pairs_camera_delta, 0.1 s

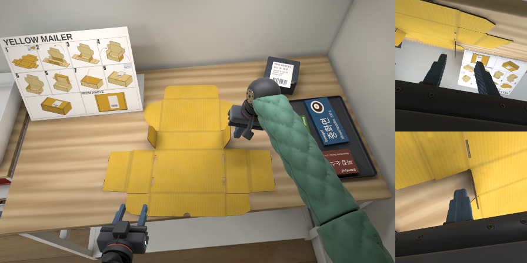R 130 8 891, -20 50 84, -98 -14 -15, 0. L -175 214 748, 5 -50 86, -100 -1 6, 50. Base. Camera 832, -4 -53 -85

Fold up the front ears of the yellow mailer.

R: position x=+0 y=-1 z=-3 rotation rx=+0.0 ry=+0.1 rz=+0.0 | L: position x=+0 y=-1 z=-1 rotation rx=-0.7 ry=-0.3 rz=+0.2 grip=-7 | base forward=+0 left=+0 turn_left=+0.0
